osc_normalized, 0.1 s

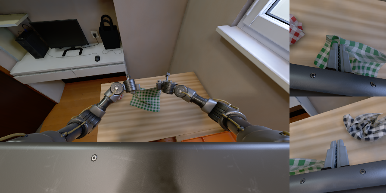R 646 -136 166, 71 11 -69, 13 -99 -2, 2. L 600 88 166, 53 -1 -85, 5 -100 4, 2. Base. Head 0 58. Camera 119 0 815, 53 0 -85, 0 -100 0

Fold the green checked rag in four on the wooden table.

[-0.002, -0.016, 0.005, 0.029, 0.014, -0.039, 0.93, 0.081, -0.018, 0.013, 0.000, -0.042, -0.070, 0.93, 0.000, 0.000, 0.000, 0.000, 0.000]
